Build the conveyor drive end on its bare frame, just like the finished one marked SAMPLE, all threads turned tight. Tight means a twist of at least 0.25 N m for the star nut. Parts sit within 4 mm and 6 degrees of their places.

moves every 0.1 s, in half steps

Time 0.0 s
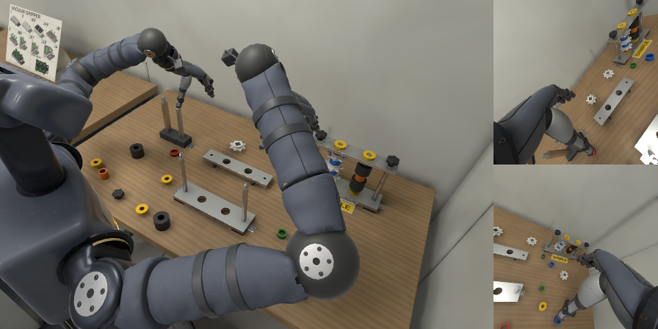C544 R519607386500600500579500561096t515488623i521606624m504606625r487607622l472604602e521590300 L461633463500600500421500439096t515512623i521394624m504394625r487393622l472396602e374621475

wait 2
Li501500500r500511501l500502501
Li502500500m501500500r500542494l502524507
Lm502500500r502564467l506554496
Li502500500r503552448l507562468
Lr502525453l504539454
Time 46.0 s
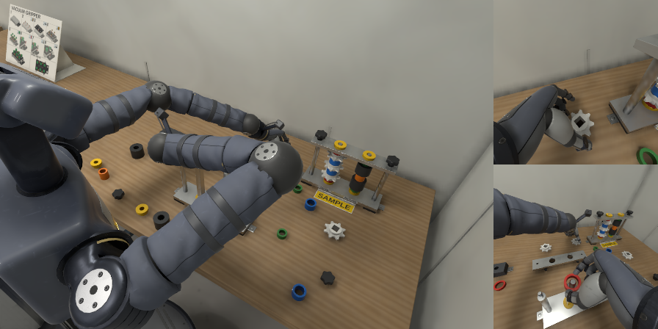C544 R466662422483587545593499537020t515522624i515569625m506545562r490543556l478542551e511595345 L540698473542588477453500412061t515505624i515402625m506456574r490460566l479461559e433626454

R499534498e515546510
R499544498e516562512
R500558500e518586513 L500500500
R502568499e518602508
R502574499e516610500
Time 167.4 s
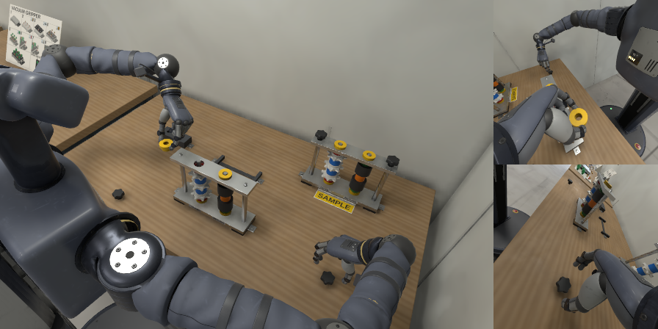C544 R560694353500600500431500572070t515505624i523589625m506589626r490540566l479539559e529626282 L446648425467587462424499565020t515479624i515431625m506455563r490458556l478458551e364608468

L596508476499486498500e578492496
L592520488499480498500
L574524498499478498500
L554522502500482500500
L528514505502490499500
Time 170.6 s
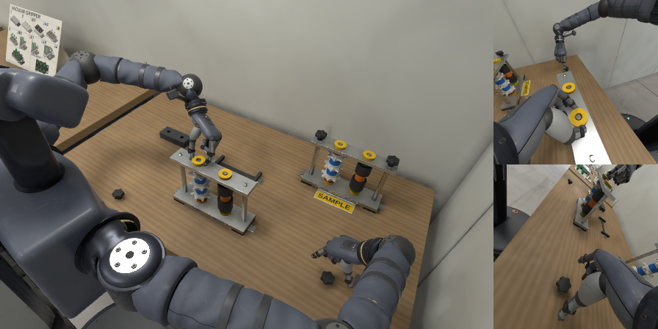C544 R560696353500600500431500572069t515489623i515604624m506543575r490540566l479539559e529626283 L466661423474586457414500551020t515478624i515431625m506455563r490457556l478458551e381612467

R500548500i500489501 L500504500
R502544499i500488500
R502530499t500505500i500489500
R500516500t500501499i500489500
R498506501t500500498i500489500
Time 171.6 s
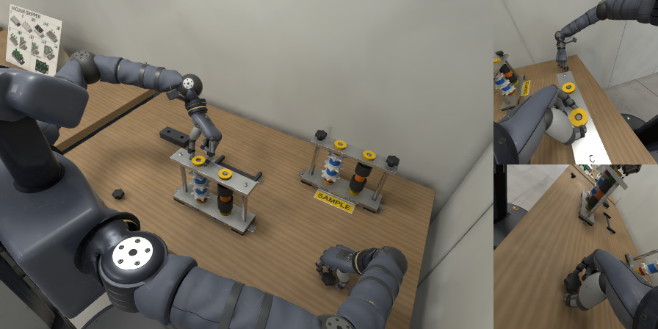C544 R560706353500600500431500572026t515515625i515569626m506543575r490540566l479539559e530629285 L466661423474586457414500551020t515479624i515431625m506455563r490457556l478458551e381612467

Rt500511500
Rt500500499i500495499m500500499
Rt500502499i501489497m500500497r500500498l500500498
Rt501505498i502486496r500500497
Rt501509499i501490498m500500497l501500497
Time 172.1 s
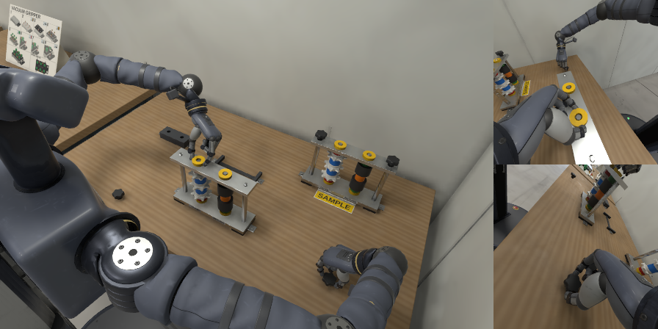C544 R560706353500600500431500572022t515517624i516565625m507543572r490540564l478539558e530629285 L466661423474586457414500551020t515479624i515431625m506455563r490457556l478458551e381612467

Rt501512498i501491498m500500497r500500497
Rm500500497r500500497l501501498
Rm500500497l501500498
Rt501510499m500500497r500500497l500500498
hold
Rm500500497r500501497l500500498
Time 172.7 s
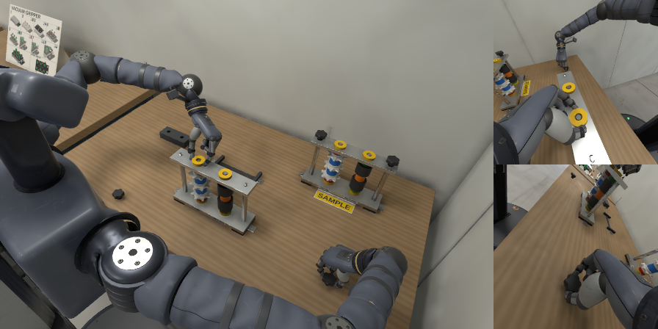C544 R560706353500600500431500572021t515518624i515565625m507544567r490540559l479540554e530629285 L466661423474586457414500551020t515479624i515431625m506455563r490457556l478458551e381612467

hold
Rm500500497r500501498l500501498 L500500500
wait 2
Rm500501499r500501499l500501499
R500498500t500512498i501489497 Lt499492499i501508499
R496480505t501522495i503480493m500501501r500501500l500501500 L500502500t500497500i501503500
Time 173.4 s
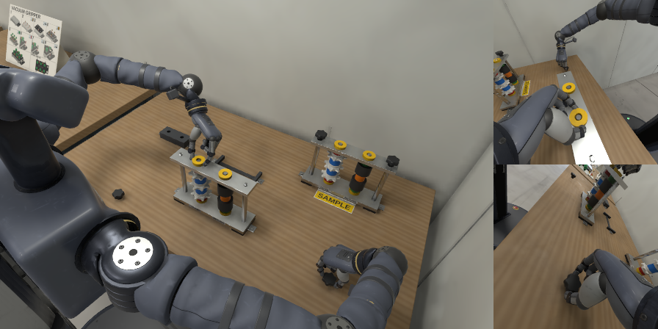C544 R560706353500600500431500572021t515518624i515565625m507544563r490542556l478541551e530629285 L466660423474586457414500551020t515479624i515431625m506455563r490457556l478458551e381612467

R491454509t503534490i506469487 L498504501t500501500i500499500
R478432519t503534489i506468486m500501500 Lt500502500i500498500
R466420530t503535489i506467486r499501499 Lt500503500i500497500
R459416537t503533490i506469487l500500499 Lt500504500i500496500
R456416540t503530491i505471488 L500502500t499512500i499487500m500501504r500502503l500501503
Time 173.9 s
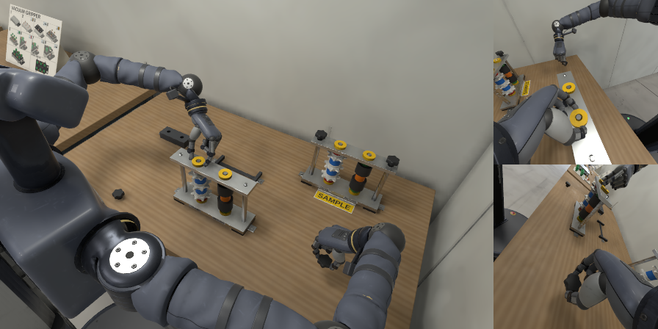C544 R553688359500600500431500572020t515520624i515565625m507545563r490543556l478542552e529625281 L466661423474586457414500551024t516481624i516429625m506455563r490457556l478458551e381612467

R451422543t503526493i504475490 L497488499t499520500i499478500m500502507r500503504
R447428545t502520496i503480494m500500499e501482506 L493470499t499520500i500477499m500502507r500502507l501502506
R440432549t501515497i502484495e503480510 L475452500502502499500t500508500i500490499m500500506l501501503
R437436551503500501500t501513498i502487497e506478519 L454446503505506497500t500499500i500501500m500499505r500500504l500500502
R434442555t501510498i502489497 L432468506508514493500t500495500l501501503
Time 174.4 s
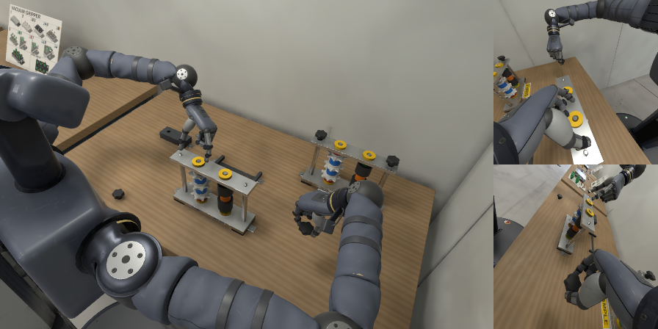C544 R539669371500600500431500572021t515519624i515565626m507545562r490543556l478542551e529620283 L461652423474587459415500553052t515499624i515407625m506457572r490459563l478460556e376608467

R431448557t501511498 L417498507510520492500r500500502e436496504
R427456559t501513498i502487497 L412524510511524491500i500502500r500500502l501501503e427506504
R426460560t501517497i502484495m500500501 L410538511513528490500e426516502
R426462560t501522495i503479493 L410544511514528488500e424524499
R426464560t501521495i503480493 L409544510514528488500e424524495
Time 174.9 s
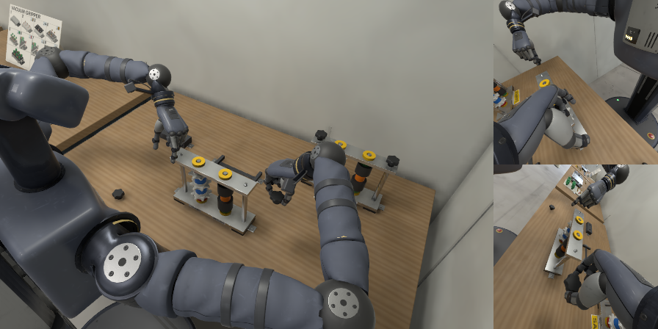C544 R519656387500600500431500572021t515519624i515565626m507545563r490543556l478542551e532614294 L438658426475594475429500571047t515496624i515411625m506456574r490460566l479461559e356611467

R425468558t501519496i503481494 L411546509511528487500e423526490
R428472556i503482494 L413550508511528487500
R439488548t502518496 L414556507511528487500
R454506537502500499500 L418560505510528485500
R474512519 L422564500509528483500
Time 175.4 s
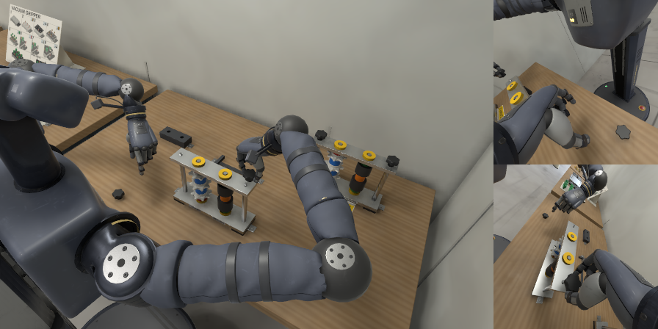C544 R501652401501600501431500572021t515519624i515565626m507545563r490543556l478542551e533608307 L414673428484598491450500587047t515496624i515411625m506456574r490460566l479461559e335619463

R491506505t501519496 L426566498507528484500
Rt501520496i503481494 L431570495507526484500
L435572495506526485500
L447562495505522488500
L461548496503516489500
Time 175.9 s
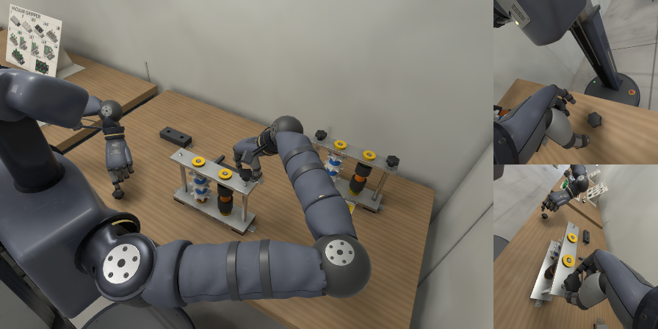C544 R500653402501600501431500572021t515519624i515565626m507545563r490543556l478542551e533609308 L397691428497600499472500596047t515496624i515411625m506456574r490460566l479461559e318626454

Rt501519496i503482494 L477528497503510494500
L492510498
hold
hold
hold
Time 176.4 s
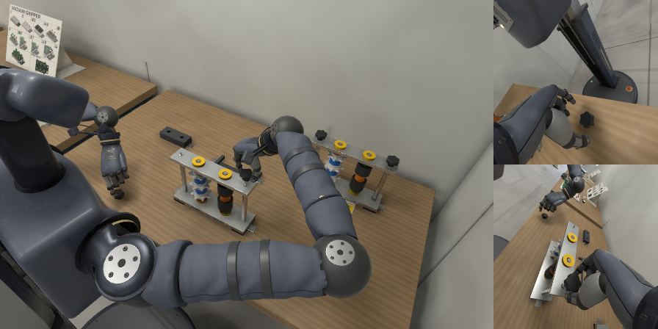C544 R500653402501600501431500572021t515519624i515565626m507545563r490543556l478542551e533609308 L394695427500600500476500597047t515496624i515411625m506456574r490460566l479461559e316627452

hold
R500500500 L500500500
R500504500
R500508500501500502500
R499510498
R499510498
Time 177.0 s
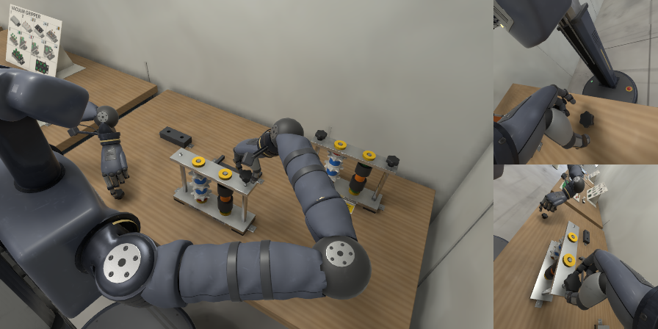C544 R500654402500600501431499572021t515519624i515565626m507545563r490543556l478542551e534609308 L394695427500600500476500597047t515496624i515411625m506456574r490460566l479461559e316627452

R500508500
R500508500
R500510500
R500510500
R500508500
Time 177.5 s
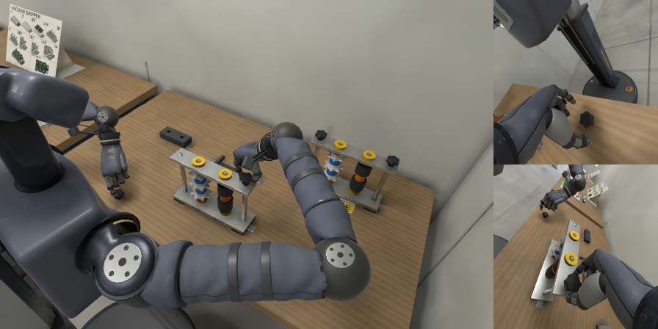C544 R500657402500600501431499572021t515519624i515565626m507545563r490543556l478542551e534611308 L394695427500600500476500597047t515496624i515411625m506456574r490460566l479461559e316627452

R499508498
hold
hold
L500518500t500492500i500508500
L500536500498500501500t500487500i500513500
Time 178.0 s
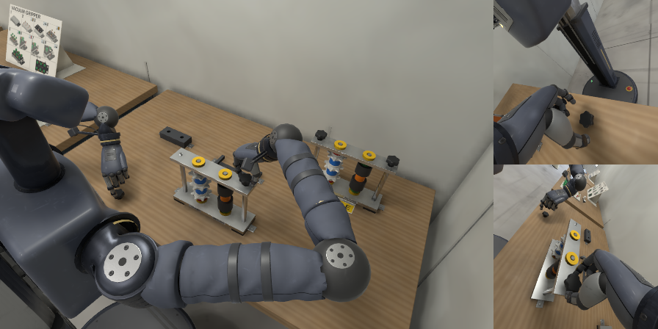C544 R500657401500600502431499572021t514519624i515565626m507545563r490543556l478542551e534611308 L394696427500600501476500597045t515495624i515412625m506456574r490460566l479461559e316627452

L502544499t500488500i500513500e514502513
L502542499t500489500i500512500
Rt502520496i503481494 L501530502t500491500i500511500
L500516500t500492500i500505500
L500506500t500493500i500505500
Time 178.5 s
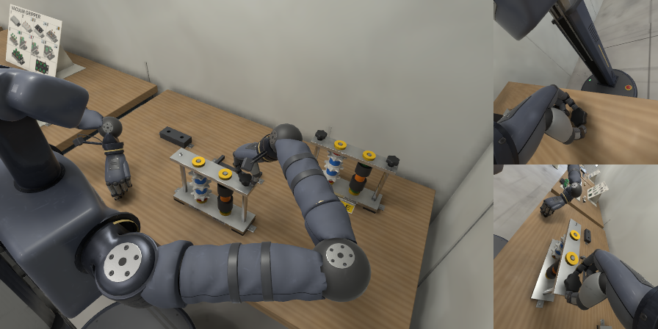C544 R500657402500600501431499572021t514519624i515565626m507545563r490543556l478542551e534611308 L394705427500600500476500597021t514479624i515429626m506457574r490460566l479461559e320628454

Lt501500499i501504499
Lt501496499i501509498m500500497r500500497l500499498
Rt502518496 Lt501494499i501511498l501500497
Lt501490499i501510498m500500497r500500497
Lm500500497r500500497l501500498
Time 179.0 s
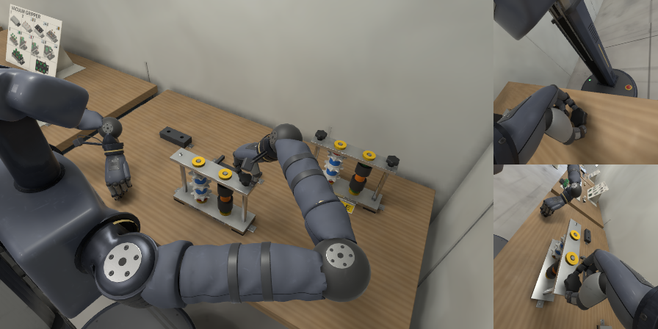C544 R500657401500600501431499572021t514519624i515565626m507545563r490543556l478542551e534611308 L394706427500600500476500597021t515480624i515432625m506457571r490460563l479461557e320628454

Lt501489498m500500497r500500497l500500498
Li501510498m500500497l500500498
Rt502519496 L502496499t501486497i502513497m500500497r500500497l500500498
L507474501499498498500t502476494i503523493m500500497l500499498
L516448500499496498500t503467489i505532487r500499498
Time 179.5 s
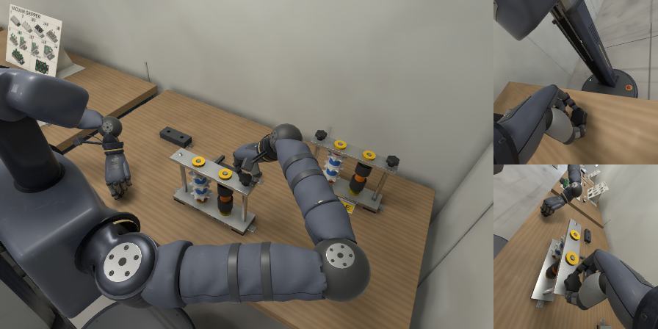C544 R500658402500600501431499572021t514519624i515565626m507545563r490543556l478542551e534611308 L395703427500600499475501597019t515478624i515432625m506456566r490460559l479460554e319628454

L530426500500490500500i505532487m500499498r500499498l500499498
L544414501500484500500t503466488i505533486m500499498
L549410502500484500500t505466488r500499498l500499499
L548408500498484501500m500499498l500499499
L552410499498482501500e530468517
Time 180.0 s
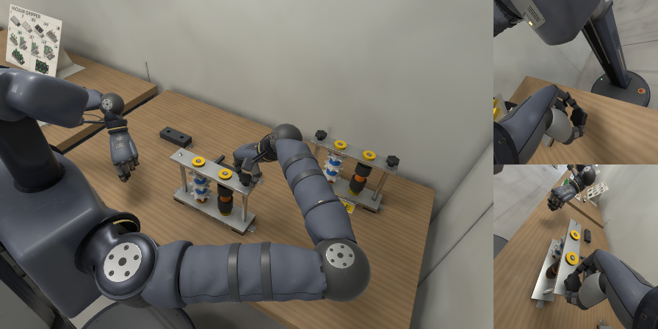C544 R500658401500600501431499572021t514519624i515565626m507545563r490543556l478542551e534611308 L406681428500600499463501593018t512477624i518432625m506455563r490458557l478459552e322624456

L556412501500478500500t507469489i502532487r500499499
L562416500500476500500t507470490i502530488
L567420497499472498500t507471491i501529489r499499499
L571426495499470498500t508471491i500530488
L575432495499466498500t509468489i501533486
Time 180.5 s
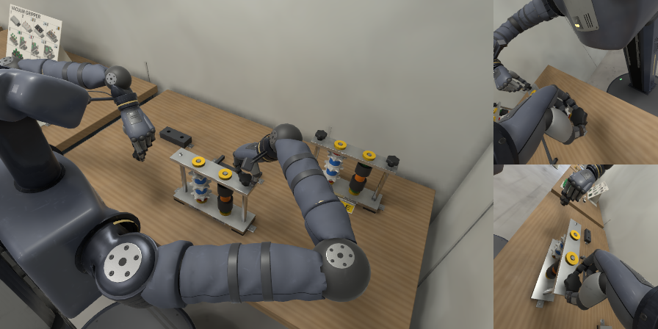C544 R500657401500600501431499572021t514519624i515565626m507545563r490543556l478542551e534611308 L423658427501600499442501582019t516478624i514432625m506455562r490457556l478459551e333614461

L578442496499464498500t505470490i505529489e555456513
L580452499499464498500t501474492i504525491e556454510
L585476508499466498500t499477494i504523493e560464510
L584500515499468498500t499479495i504521494
L570518518500474500500t499480495
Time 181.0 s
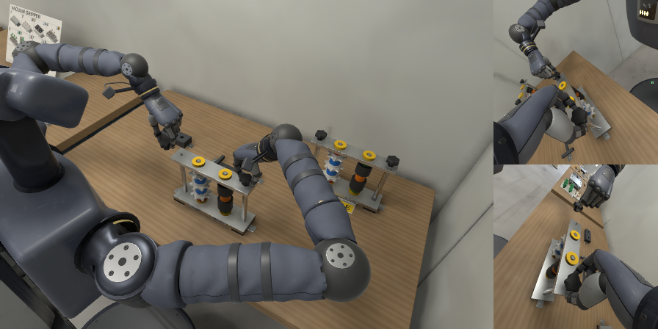C544 R500658401500600501431499572021t514519624i515565626m507545563r490543556l478542551e534611308 L445649429502600499419502559020t518478624i515432625m506455562r489457556l478458551e349604465

L548526517500482500500t499481495i503519494
L525518511501490497500t500480495
L507506505t501475493i503524492
Lt502472491i505527490
Lt502471491i505528490
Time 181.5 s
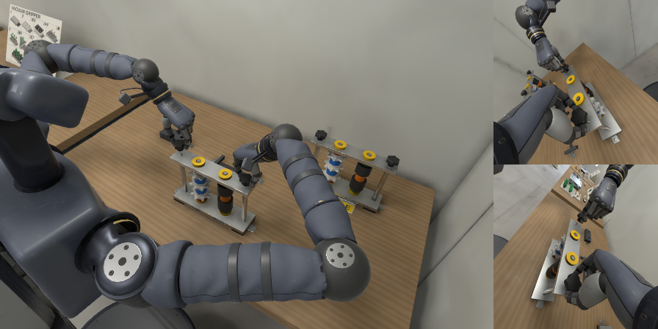C544 R500658401500600501431499572021t514519624i515565626m507545563r490543556l478542551e534611308 L452652431502600499415503552020t517478624i515432625m506455562r489457556l478458551e354604466

hold
L500504500t502469490i503530488
L498508501i504531488
L498510501t503470491i504529489
L498510501t503472491i505528490
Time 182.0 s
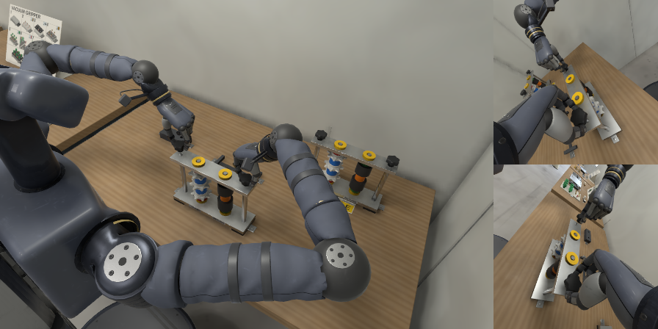C544 R500658401500600501431499572021t514519624i515565626m507545563r490543556l478542551e534611308 L451654431503600499415503552020t515478624i515432625m506455562r489457556l478458551e354605466

L499510498t502474492i504525491
L499510498t503475493
L500508500t504474493
L500508500t504476493i504524492
L500508500t503477494i504522493
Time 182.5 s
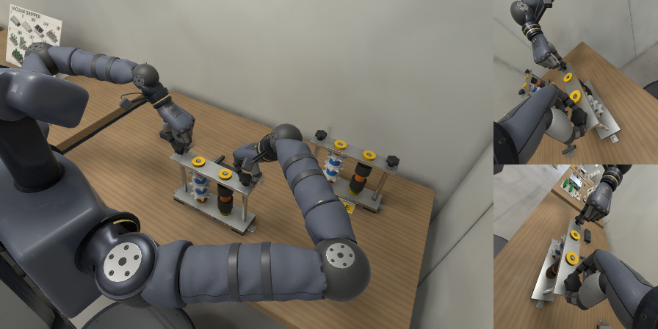C544 R500658401500600501431499572021t514519624i515565626m507545563r490543556l478542551e534611308 L451656431502600499415503552020t516478624i515432625m506455562r489457556l478458551e354606466

L500508500t502478494i503521493
L500506500i503522493
Lt502477494i503523493
Lt503475493i504525492
Lt503473492i504527490
L500500500
Lt503474492
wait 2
Rt502516497i502484495 Lt502478494i503523492
Rt501507499i501493498 L500502500t501491498i501510498
Rt500499500i500501500 Lt500501500i500499500
Rt500498500i500502500 L500502500t500502500i500498500
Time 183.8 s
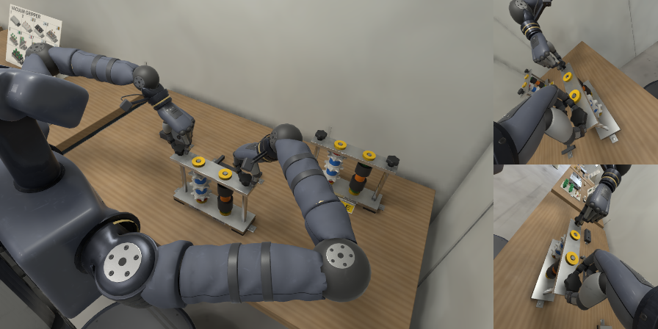C544 R500658401500600501431499572022t514519624i515566626m507545563r490543556l478542551e534611308 L451657431502600499415503552021t515479624i515431626m506455562r489457556l478458551e354607466

Rt500497500i500503500 Lt500503500i500497500
Rt500496500i500503500 L500502500t500503500i500497500
Rt500495500i500509500m500499504r500499504l501499503 Lt500504500i500494500m500501504r500500503l500501503
Rt500499500i500507500m500500506 Lt500501500i500496500m500502507r500501504
Rt501503500m500500506r500498507l501498506 Lm500501508r500502507l501502506
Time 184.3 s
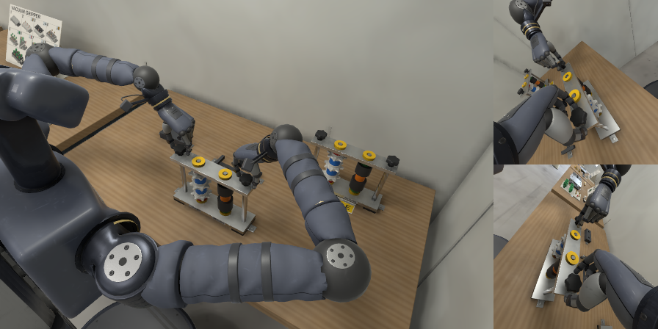C544 R500658401500600501431499572031t514513624i515575626m507545566r490542559l478541553e534611308 L451658431502600499415503552028t515483624i515425626m506456566r489458558l478459553e354607466

Rm499500506l500499503 Lm500501507
Rm499499505r500501503l500500503 Lm500500505r500500504l500500503
R502498499498500501500t500502500r500500502l500500502 L500500500502500503500r500500502l500500502
R504498495t500501500r500500502 L498502501503500505500r500500502
R494500485497500499500m500500501r500499503 L507502512m500500501
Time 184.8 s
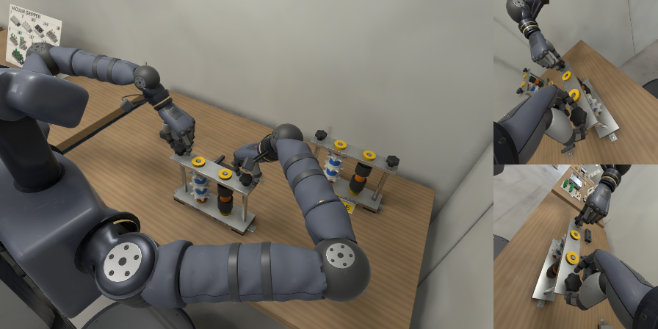C544 R501658401499600501431499572027t515518624i515576626m506544573r490541564l478540558e534611308 L451658431501600500415500552027t515482624i515424626m506457573r490459564l478461558e355606466

R481500474r500500501l501500501 L514500529r500500502l501500501
R501500469r500499501 L492498530
R535500472m500500501 L458500519
R550500504l500499501 L450500480
R551500547i500492499e504494544 L461500439i501506499r500501500e477488492
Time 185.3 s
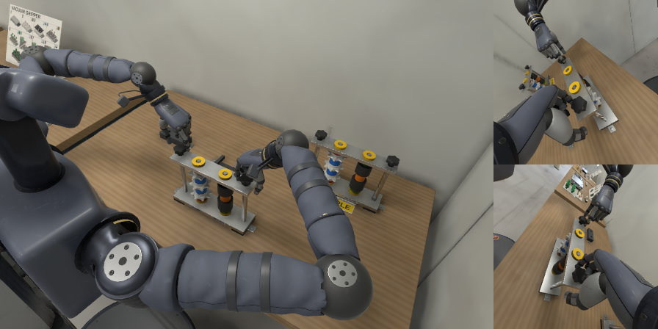C544 R504657396499600500430500572034t515518624i517589626m506544574r490540566l479539559e534613303 L447657435501600500414501551034t515482624i512409625m506457574r490459566l479461559e349609466

R524500567i499483499e504486564 L500502427i504518500e522474499
R477500561i500485499e501486564 L543500446i503518499
R440500529i500497500e499488535 L564500487i501504500
R426502486i499502500e498492497 L564500533i500499500
R446500448e498496455 L535498563i499497501
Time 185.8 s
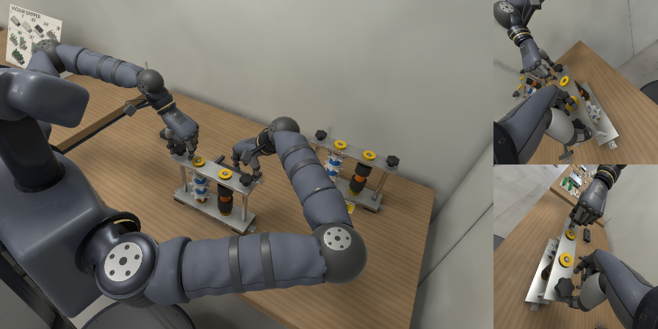C544 R498658406501600500431501572034t503510623i515574625m506544574r490540566l478539560e534610313 L455658427499600500414499552035t528491624i516427625m506457574r490460566l479461559e361604466

R476500424t514509501i500502500e497508429 L501498580t489490500i499498500
R520498441t515516501e496516436 L462500555t490483500
R561500470t504506500e497516458 L432502513500500500500t496494500
R570500514t499501500e501504506 L438498466t498499500
R557500553e506498552 L459500431i501502500
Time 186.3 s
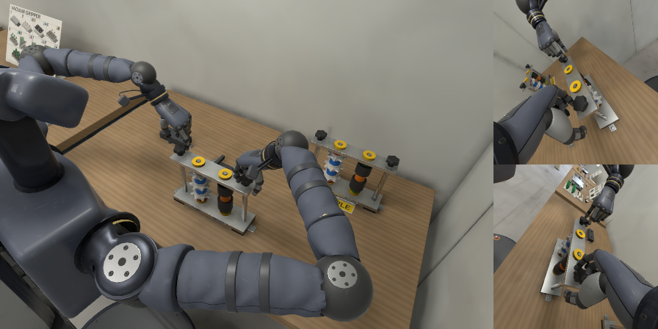C544 R503657396499600500430500571031t517520624i519587626m506544574r490540566l478539560e533612303 L447657436501600501414501551032t514481624i512410625m506457574r490460566l479461559e349608466

R528502571i496487500e505488566 L497502421i504516500
R478502563t499499500i498485499 L542500444i503518500
R440500529i500497500 L566500486i501505500
R426500486 L567500534i500499500
R447498447i500502500 L536498565
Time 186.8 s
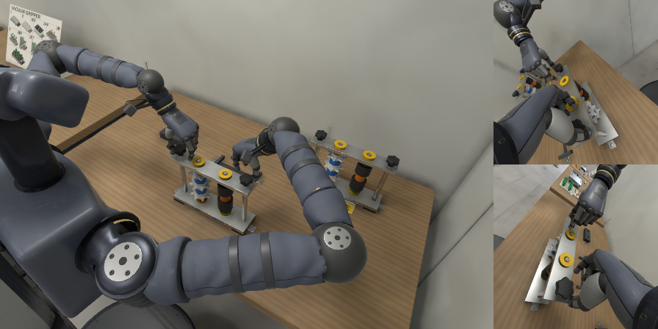C544 R498658406501600500431501572034t503510623i515574625m506544574r490540566l478539560e534609313 L455658427498600500414499551034t528490624i516427625m506457574r490460566l479461559e361605467

R476498424t514509501i500501500 L501498580t490491500e476518502
R520498441t515516501e494508432 L462500555t488483500e446514498
R561500470t504506500 L432502513t495494499
R568500515t499501500 L436500467t497499500
R558500555t497498500 L460500433t499501500
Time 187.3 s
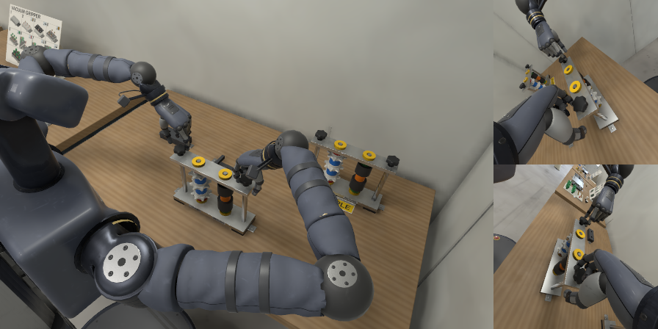C544 R503657396499600500430500571030t517520624i519587626m506544574r490540566l478539560e533612303 L447658436501600501414501551032t514480624i512409625m506457574r490460566l479461559e349609466

R528502571i496487499 L500502422i504517500
R477502561i499486499e501484564 L543500446t501501500i503518500e562474504
R439500527i500497500e498480533 L564498487i501504500e571478504
R426498486i500501500e497486495 L564498533i499499500
R447500447e498498455 L535498563
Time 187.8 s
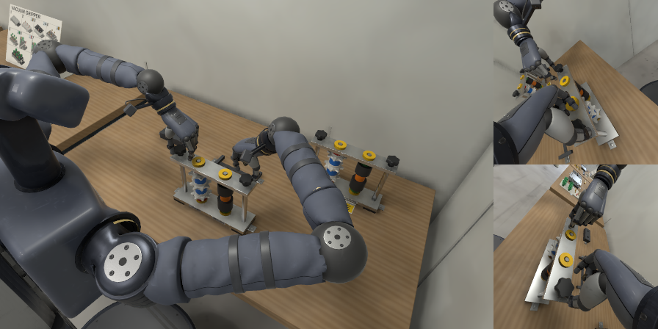C544 R498658406501600500431501572034t503510623i515574625m506544574r490540566l478539560e534609313 L455658427498600500414499551034t528491624i516427625m506457574r490460566l479461559e361604467

R476500424t514509501i500501500e497508429 L503498579t490491500
R520498441t514516500e496516436 L462500555t489483500
R561500470t504506500e497516458 L432502513t495493499
R568500515t500501500e502506508 L436500467t497499500
R558500555t498498500e506496547 L460500433t499502500
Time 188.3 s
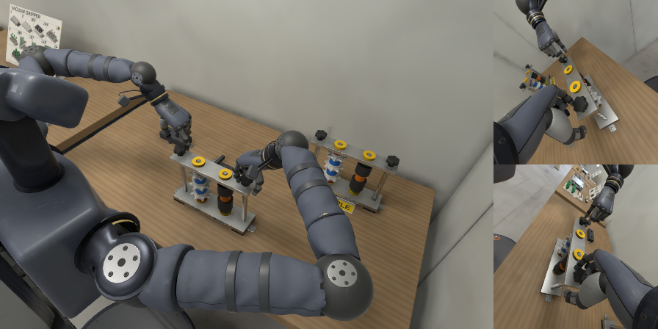C544 R503657396499600500430500571031t517520624i519587626m506544574r490540566l478539560e533611303 L447657436501600501414501551032t514480624i512409625m506457574r490460566l479461559e349608466

R528502571i496487499e505490566 L500502422i504517500
R477502561i499486499e501488564 L542500444t501501500i504518500
R440500529i500497500e499488535 L564500487i501505500
R426498486i500501500e498490497 L564500533i500499500
R446498448i500502501e498496455 L536498565
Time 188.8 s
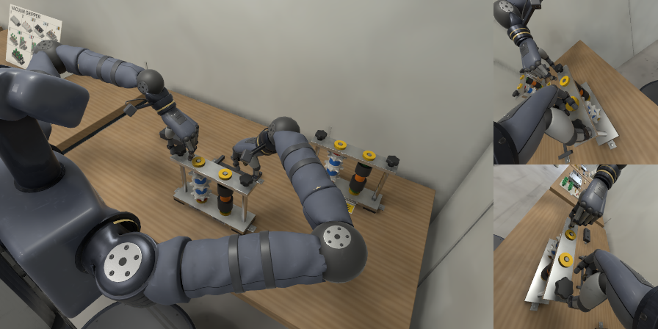C544 R498658406501600500431501572034t504509623i515574625m506544574r490540566l478539560e534609314 L455658427498600500414499551034t528490624i516427625m506457574r490460566l479461559e361605467

R476500424t513510501e496504427 L503498579t490491500
R521498440t514517501 L462500555t488483500
R561500470t504506500 L432502513t495493499
R568500515t499501500 L436500467t497499500
R557500553t497498500 L460500433t499502500
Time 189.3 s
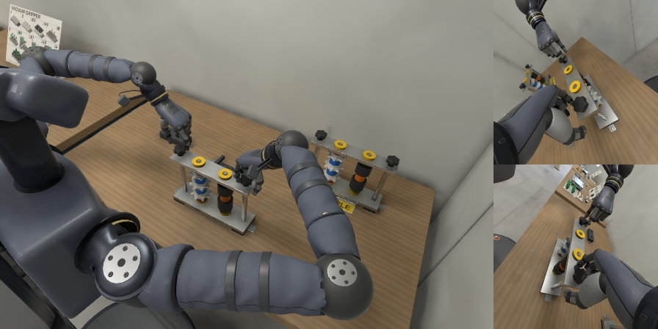C544 R503657396499600500430500571031t517520624i518587626m506544574r490540566l478539560e533611303 L447658436501600501414501551032t514480624i512409625m506457574r490460566l479461559e349609466

R527502569t498498500i497486499 L498502423i504517501
R477502561i499486498e501484564 L542498444t501501500i503518500e562474504
R440498529i500497499e498480533 L566498486i501505500e572480506
R429498487i500501500e497484495 L563500531i499499500e556498506
R466500464e499498469 L521500541e508510502
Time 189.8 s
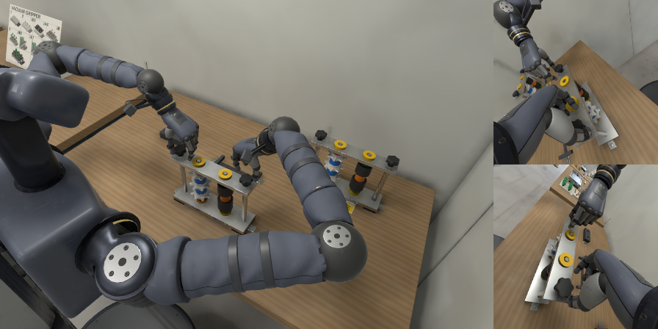C544 R499657406501600500431501572033t504510623i515574625m506544574r490540566l478539560e534608313 L455658427498600500414499551033t528490624i516427625m506457574r490460566l479461559e361605467

R514500463t513509501e501508461 L475500532t490491500e461514499
R527500478t514514501 L465500519t488486500i500499500e460510497
R514500492t507509500 Lt491490499
Rt501502500 Lt496498500
Rt498498500 Lt499501500
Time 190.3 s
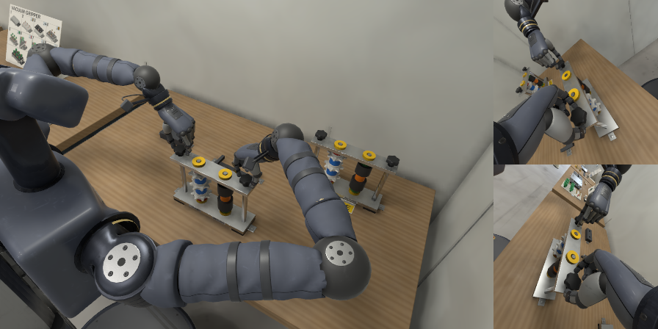C544 R501658401500600500431500572024t518521624i515575625m506544574r490540566l478539560e534610308 L451658431500600500414500552024t513479624i515425625m506457574r490460566l479461559e355607467

Rt497497500 Lt502503500
R488498491 L505498513
R477498476 L514498529t501501500
R500500468 L492498530
R537500468 L458500519
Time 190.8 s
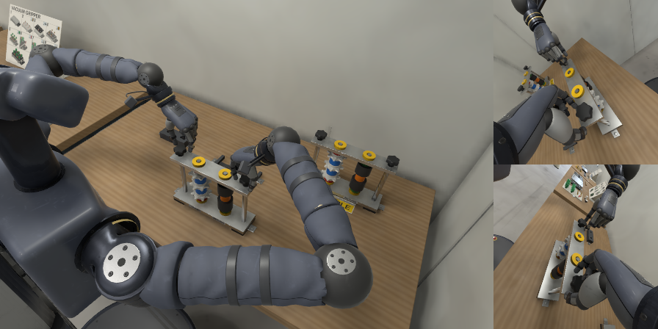C544 R500657397500600500431500572026t515518624i515575625m506544574r490540566l478539560e533610304 L451657436500600500414500552026t515482624i515425625m506457574r490460566l479461559e355608467

R552500503 L451500482
R552500549i499492500e505494541 L461500439
R526500570i497484500e504486564 L500502427i504517500e521478500
R478500563500502500500i499484499e500484562 L543500446500502500500i503518499e560476505
R440500529i500497500e498486533 L564500487i500504500e570486507
